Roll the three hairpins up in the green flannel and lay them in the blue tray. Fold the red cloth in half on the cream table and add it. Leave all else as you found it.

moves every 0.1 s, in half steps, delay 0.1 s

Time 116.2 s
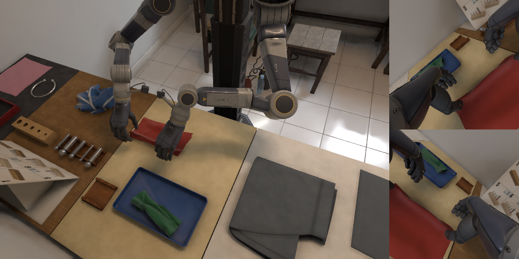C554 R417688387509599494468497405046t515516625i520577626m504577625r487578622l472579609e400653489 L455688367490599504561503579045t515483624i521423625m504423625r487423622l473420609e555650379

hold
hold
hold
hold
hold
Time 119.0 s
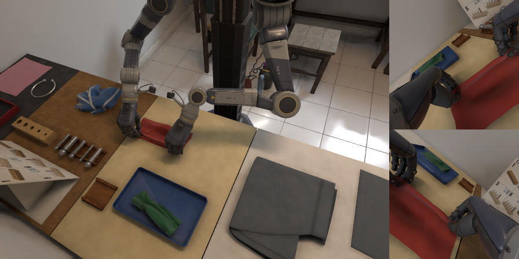C554 R419697391506598480472483406001t516537624i522552626m504554627r487550622l472551610e410661504 L459697372481598492556518581002t516462624i521444626m504446626r487452622l472449610e563661389

R502506503492500503500t499504500 L502508503493498504500t499496500i500508498m500507499
R501508502496500500500t500511496i498491496m501494496 Lt500496499i500505498m501503498
R501506502t502522491i498483494m502490495 L501506502t501485495i499511496m501506497
R500494500504500500500t503530486i498479491m502488493 L502494499502502499500t502475489i498516493m501509495e498490489
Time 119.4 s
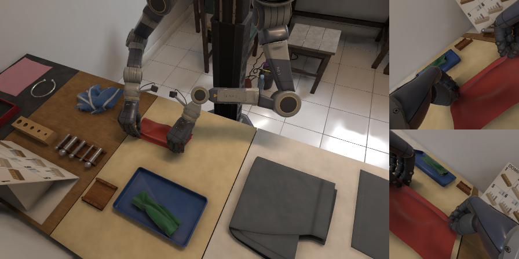C554 R419697392504597475472477407000t515538625i521553626m503553627r487547622l472549609e412662506 L459696372478597487554523581000t516461625i521446626m504449626r487453622l473451609e563662391

R500478500506500499500 L502480499505502497500t503471486i498519492m501510495e494482480
R498466501506500499500 L502468499505500497500
R499464503506500499500 L501464502505502497500
R501478502 L502478503
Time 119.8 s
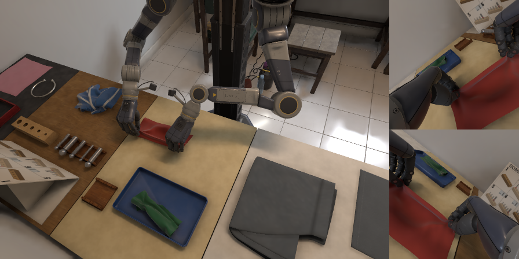C554 R419692392506598479472482406000t516539625i521553626m505551626r487547622l472549609e408660503 L459692372480598491556519581000t516460624i521447626m505450626r487453622l473451609e562658387

hold
hold
hold
hold
R500482500 L501482497
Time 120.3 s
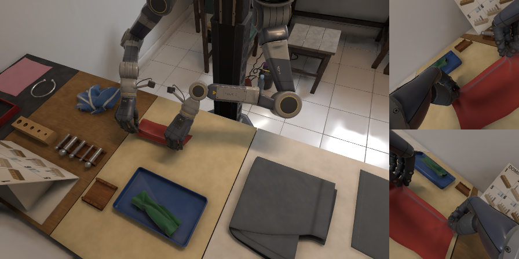C554 R419690392506598480472483406000t516539625i521553626m505551626r487547622l472549609e408659502 L459690372481598492556518581000t516460624i521447626m505450626r487453622l473451609e562658387

R498464497 L499462494
R495442492503500501500 L499440491501500497500
R494426490 L499426487502500496500e478462464
R497418483503500501500 L497418481e478456462
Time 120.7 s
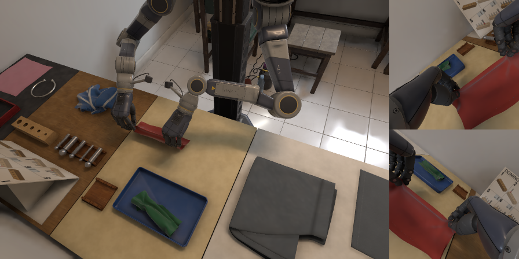C554 R418678390506598481472484405000t516539625i521553626m505551626r487547622l472549609e402655497 L459678370482598493557516581000t516460624i521447626m505450626r487453622l473451609e558653382

R498420475e455452443 L502420473502500499500i498519492e485456465
R508432457502500499500e462454427 L513434457
R519450441e475462414 L522450437
R528472428500502500500e491474411 L532472423t502472487
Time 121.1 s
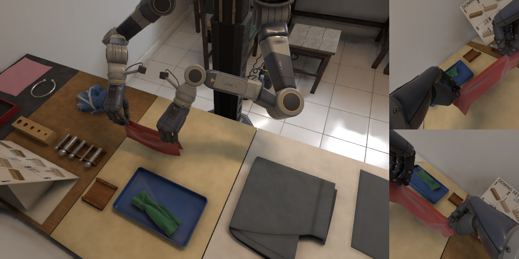C554 R420664380507598483472486405000t516539625i521553626m505551626r487547622l472549609e394645482 L460664361483598494557515581000t517460624i524447626m505450626r487453622l473451609e558644375

R532488423e502480414 L536490418
R534498422498502501500e510484418 L537498416498502501500
R534500422497502502500e516484419 L537500416
R534500422497502502500e522486422 L536502418498500501500
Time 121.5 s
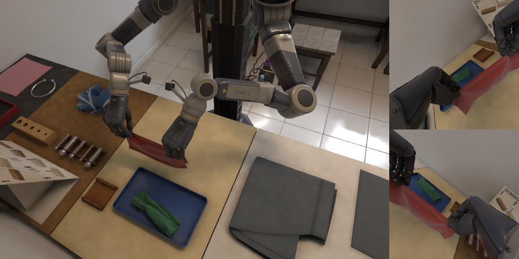C554 R427662363506598482470485406000t516539625i521553626m505551626r487547622l472549609e395641463 L467662343483598494558515580000t517459624i524447626m505450626r487453622l473451609e566642375

R534500422e526482425 L536500418497500502500
R532500423497502502500e528480428 L536500418
R531502429e531482436 L535502424
R522502444 L527500441498500501500
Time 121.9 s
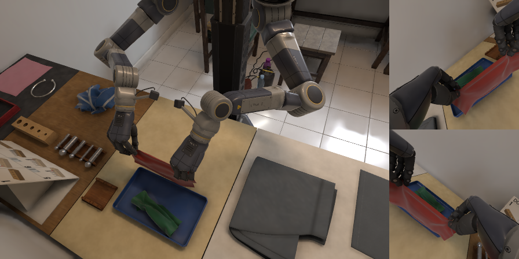C554 R434662345505598481470484406000t516539625i521553626m505551626r487547622l472549609e401636447 L474663325482598493558517580000t517459624i524447626m505450626r487453622l473451609e570639375

R514502463 L519498459
R505502482 L510498482498500501500
hold
hold
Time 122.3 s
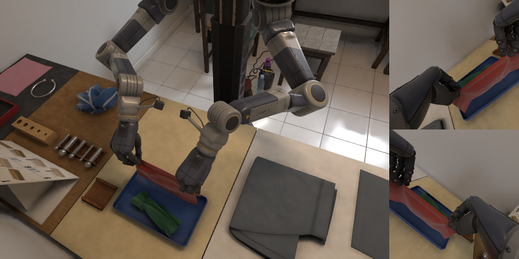C554 R437662340505598481470483406000t516539625i521553626m505551626r487547622l472549609e404635442 L477662319481598492558518580000t517459624i524447626m505450626r487453622l473451609e571639375

hold
L501500502
R498502504 L501502502
R498516504 L501516502
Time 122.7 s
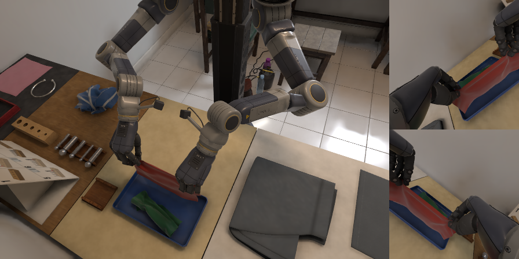C554 R436663340505598481470483406000t516539625i521553626m505551626r487547622l472549609e404635442 L477663319481598492558518580000t517459624i524447626m505450626r487453622l473451609e571639375

R497534502 L499534503
R496550500 L500548500
R495556496 L497556495
R490554488502500499500e509512499 L493552485502500499500
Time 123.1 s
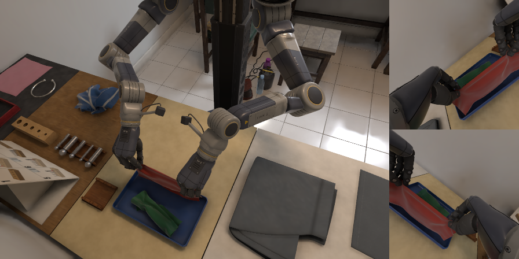C554 R436672339505598481469483406000t516539625i521553626m505551626r487547622l472549609e406640444 L476672319481598492558518580000t517459624i524447626m505450626r487453622l473451609e571644378

R483548477 L488544477502500496500
R482542471502500499500 L485540469502500496500
R481538470504500500500 L484538467503500498500
R481532469 L484532467e467488485
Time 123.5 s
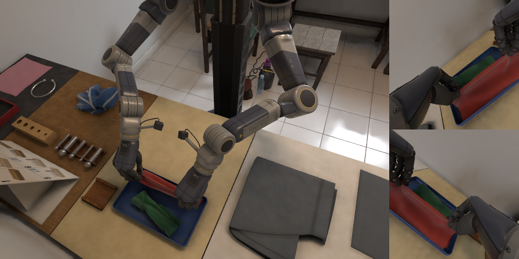C554 R433682333506598483469486406000t516539625i521553626m505551626r487547622l472549609e409640441 L473682312483598495558514580000t517459624i524447626m505450626r487453622l473451609e565644376

R483528468502498499500 L484524467
R483524468 L483520466499500498500
R480520468 L483520466
R481518469 L485516469502500499500
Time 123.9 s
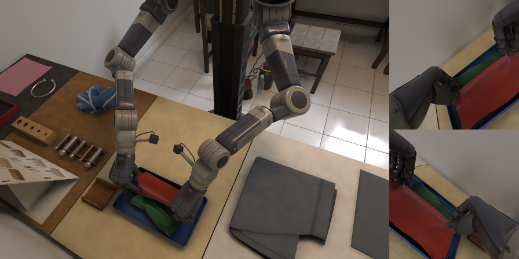C554 R429687325507599484470487405000t516539625i521553626m505551626r487547622l472549609e414639435 L469687305484599496559513580000t517459624i524447626m505450626r487453622l473451609e557641374

R484516475501500502500 L489512474
R490508488 L493506485
L498502497
hold
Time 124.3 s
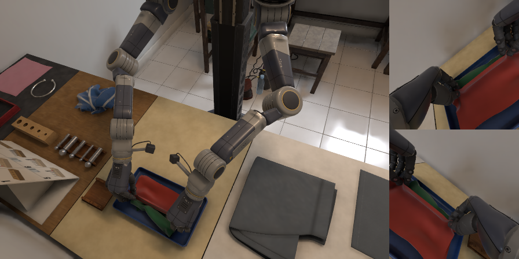C554 R427689321507599485470488405000t516539625i521553626m505551626r487547622l472549609e417637432 L467690301484599497559512580000t517459624i524447626m505450626r487453622l473451609e553640373

R498500504
hold
L501498502
Rt502528487i498480491r500501500 Lt502473487i495517492
R498498501t501518492i499489495m500497497r500506500l499506501 L500496500t500484493i496509496m500502497r500494501l498494501
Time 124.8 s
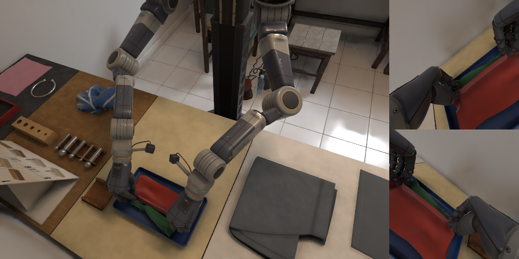C554 R427689321507599485470487405000t516539625i521553626m505551626r487547622l472549609e417637432 L467690301484599496559512580000t517459624i524447626m505450626r487453622l473451609e553640373

R496498498t499499498i500505499m499510499r500513500l499513501 L498496497t498503499i496495499m499489500r500489500l498488501
R496496498t499487500i500515500m499516500r500516500l500519500 L500496496498500501500t498515501i495485500m500486500r499481500l500482501
R496498498t499484501i499516499m500515499r500516500 L500498496t499519501i498484499m500484500r500486499l501487500
R499498498497500499500t499487501m500509499l501508499 L497498499t500514501i499489500r500490500l500491499
